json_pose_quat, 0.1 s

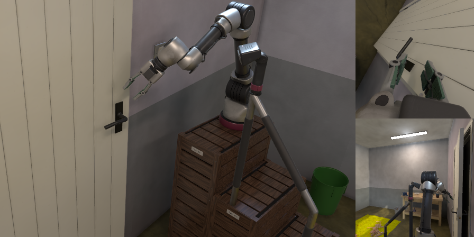R 398 550 1170, 46 46 -76, 73 30 62, 48. Camera -727 1610 1882, 56 -68 -47, -74 -67 9
{"arm": {"position": [0.398, 0.550, 1.170], "rotation": [0.081, 0.488, 0.802, 0.335], "gripper": 0.048}}

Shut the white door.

{"arm": {"position": [0.407, 0.564, 1.142], "rotation": [0.020, 0.602, 0.742, 0.292]}}
